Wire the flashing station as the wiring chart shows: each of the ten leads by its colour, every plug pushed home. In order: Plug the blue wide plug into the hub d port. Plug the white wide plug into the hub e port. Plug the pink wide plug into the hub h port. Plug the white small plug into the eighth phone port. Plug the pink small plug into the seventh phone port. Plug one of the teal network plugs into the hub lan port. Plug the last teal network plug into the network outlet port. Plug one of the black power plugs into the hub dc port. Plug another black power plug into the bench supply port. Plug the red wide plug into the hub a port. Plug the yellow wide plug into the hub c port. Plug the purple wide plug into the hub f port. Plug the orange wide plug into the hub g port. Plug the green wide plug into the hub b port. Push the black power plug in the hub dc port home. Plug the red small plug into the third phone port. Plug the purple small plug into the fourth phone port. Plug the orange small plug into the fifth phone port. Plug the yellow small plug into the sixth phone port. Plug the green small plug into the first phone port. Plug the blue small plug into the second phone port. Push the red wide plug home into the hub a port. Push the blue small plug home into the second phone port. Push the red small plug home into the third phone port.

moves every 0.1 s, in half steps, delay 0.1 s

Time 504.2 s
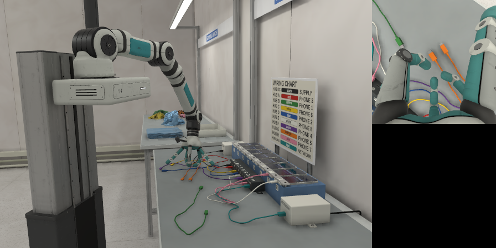C509 R503613625492592461518539590030t500477632i611464631m513519633r487519632l388464630e473478591

R497514488
R496532478500498500500
R495540474
R496538476502498500500
R496532482
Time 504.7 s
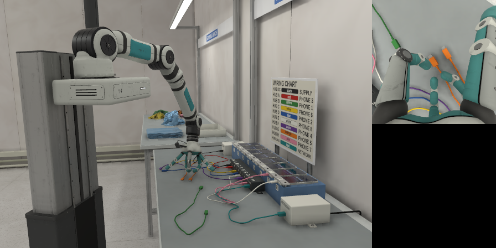C509 R503620621492592461517539590030t500477632i611464631m513519633r487519632l388464630e474482590

R497524490
R499522494
R500518498
R498510498
Rr500501501
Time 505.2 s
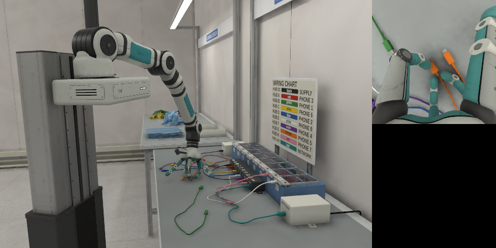C509 R503626620493592462517539591028t500477632i611464631m514517632r487517632l388464630e474488590

hold
Rm500503501
Rt500501500i502499498m499501500r501501501l499500499
Rt500505500m497497501r503498501
R495504494t500508500m495495501r505495501
R495506494t500511501m493493501r507493501
Rt500501499i500500499m498499499r503499499
